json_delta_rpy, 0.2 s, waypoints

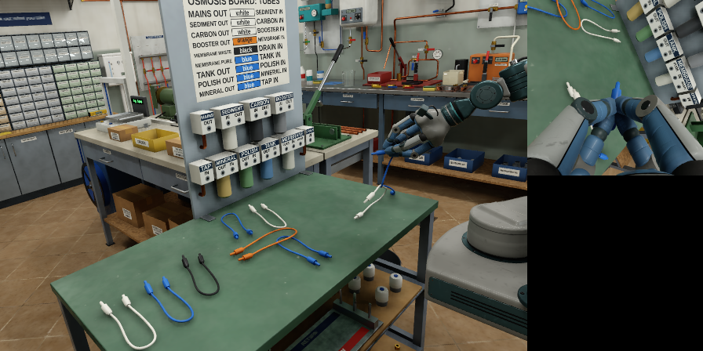R 366 -63 215, 78 28 -55, 41 -91 12, 0, tips 0 -7 160, 11 0 160, 0 12 157, -12 0 158. Base. Camera -134 903 538, 69 -64 -34, -70 -71 -8

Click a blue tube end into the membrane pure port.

{"arm": {"position": {"x": 14.9, "y": 37.4, "z": -39.6}, "rotation": {"roll": 2.5, "pitch": 7.9, "yaw": 3.1}, "thumb": {"thumb_x": 0.0, "thumb_y": 14.1, "thumb_z": -7.9}, "index": {"index_x": -20.4, "index_y": 0.0, "index_z": -11.5}, "middle": {"middle_x": 0.0, "middle_y": -13.3, "middle_z": -7.3}, "ring": {"ring_x": 15.4, "ring_y": 0.0, "ring_z": -8.5}}}
